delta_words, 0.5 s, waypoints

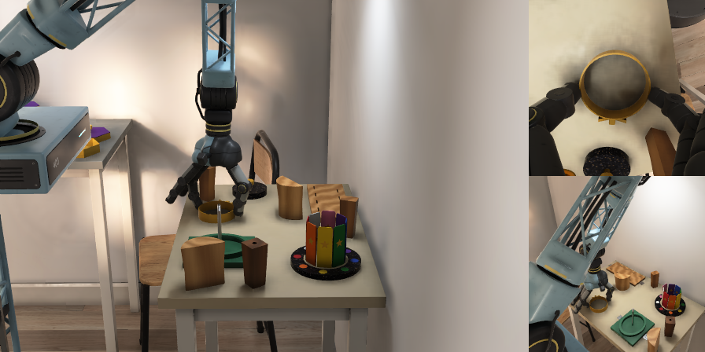R -120 628 1537, -4 100 -5, -92 -2 39, 84, tips 0 -57 176, 30 113 167, 0 50 178, -30 113 166. Camera 1462, 0 34 94, 100 1 0

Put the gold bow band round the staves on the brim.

R right 21 up 60 near 23 ccw 16 close 2t500502500i500501499m500499500r500500500
